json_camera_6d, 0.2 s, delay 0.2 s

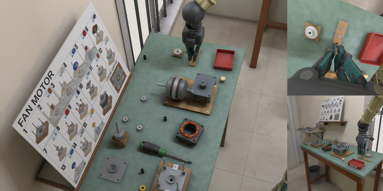R 211 -175 1628, 10 59 80, 94 21 -28, 8. Camera 1278, -9 -59 -80
{"arm": {"position": [0.211, -0.175, 1.628], "rotation": [0.331, -0.780, 0.531, 0.938, 0.209, -0.276], "gripper": 0.008}}

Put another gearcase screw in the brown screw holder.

{"arm": {"position": [0.211, -0.173, 1.630], "rotation": [0.339, -0.778, 0.528, 0.935, 0.218, -0.280], "gripper": 0.005}}
